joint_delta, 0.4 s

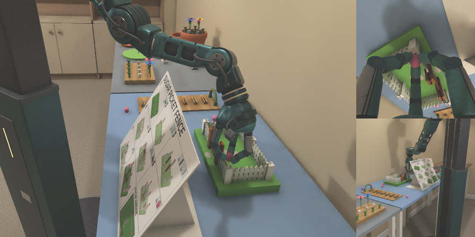R joints 86 36 51 -19 -50 -150, 89 -553 118, 0 0 -100, 32 95 0, 14, tips 0 -16 152, 13 7 152, -13 8 152. Torso joints 822. Base. Camera -477 -711 559, 75 42 -51, 52 -85 5

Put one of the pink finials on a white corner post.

R502509466492527510486t500503499i497498498m504498498 B500500500
